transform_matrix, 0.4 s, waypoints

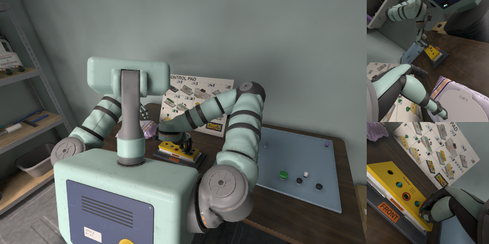R 454 -7 811, 4 -3 -100, 98 -17 4, 5, tips 13 30 104, 18 47 105, 3 47 105. L 583 307 879, 0 -1 -100, 13 99 -1, 81, tips 13 10 103, 18 -89 104, 3 -90 105. Base. Camera -127 -263 1342, 78 34 -52, 35 -93 -9
right matrix: 0.174 0.984 0.038 0.454 0.985 -0.172 -0.032 -0.007 -0.025 0.043 -0.999 0.811; gripper: 0.005; thumb: 0.013 0.030 0.104; index: 0.018 0.047 0.105; middle: 0.003 0.047 0.105
left matrix: -0.991 0.134 -0.003 0.583 0.134 0.991 -0.005 0.307 0.002 -0.006 -1.000 0.879; gripper: 0.081; thumb: 0.013 0.010 0.103; index: 0.018 -0.089 0.104; middle: 0.003 -0.090 0.105
base: 0.000 0.000 0.000

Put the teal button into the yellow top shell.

right matrix: 0.173 0.984 0.037 0.454 0.985 -0.172 -0.032 -0.007 -0.026 0.042 -0.999 0.812; gripper: 0.009; thumb: 0.013 0.028 0.104; index: 0.018 0.050 0.106; middle: 0.003 0.050 0.106
left matrix: -0.991 0.134 -0.003 0.583 0.134 0.991 -0.004 0.306 0.002 -0.004 -1.000 0.879
